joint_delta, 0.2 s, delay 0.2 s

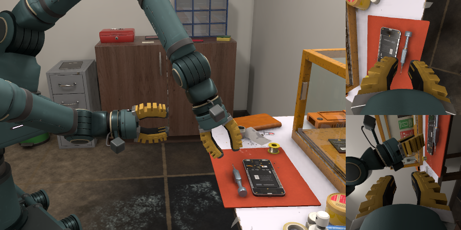R joints -5 86 35 104 159 65 39, 514 288 138, 69 73 0, 0 0 -100, 31. L joints 10 46 -10 94 128 -13 -19, 652 353 90, 42 13 -90, -65 -64 -40, 22. Torso joints 74. Camera 1009 -213 447, -63 68 -38, 74 67 -2

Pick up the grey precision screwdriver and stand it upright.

R500500500500500500500499 L600591660316590264335498
